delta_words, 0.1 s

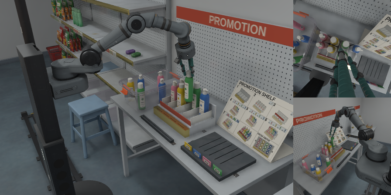R 215 631 1535, 18 93 33, 98 -20 3, 37. Base. Camera 944, -2 45 89, 100 5 0

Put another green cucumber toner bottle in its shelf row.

R left 1 down 42 near 1 ccw 1 close 37 B500500500
